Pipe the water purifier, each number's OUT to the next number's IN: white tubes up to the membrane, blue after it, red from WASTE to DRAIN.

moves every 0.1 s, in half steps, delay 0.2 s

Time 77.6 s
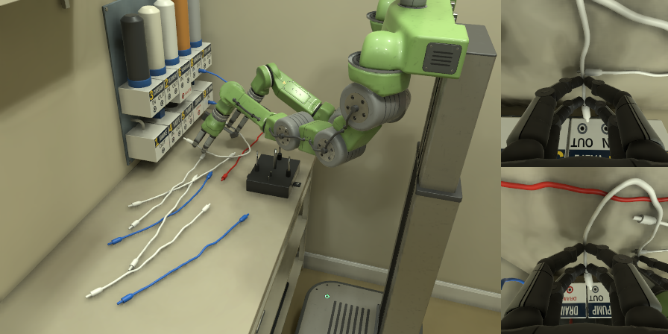C532 R489701636452587515470500405000t519493648i518509648m482510648r482494648e583674594 L458707610452586515471500404000t519506647i518490648m482492648r482508648e535653540

L480486507
L490484498
L498480493
L496472491
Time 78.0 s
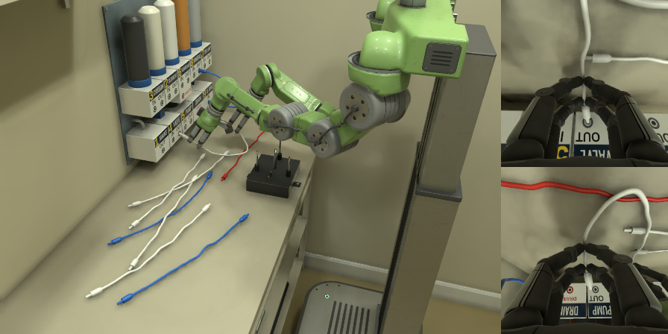C532 R488701636452587515470500405000t519493648i518509648m482510648r482494648e583674594 L453705614452587514471500404000t519506647i518490648m482492648r482508648e531648544

L492470492
L485470494
L476472498
L471476501
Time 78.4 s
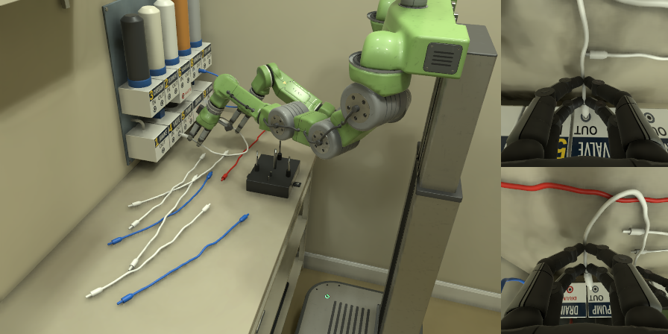C532 R489701636452587515470500405000t519493648i518509648m482510648r482494648e583674594 L454701612453587514470500404000t519506647i518490648m482492648r482508648e531647543

L468484502
L471486501
hold
hold
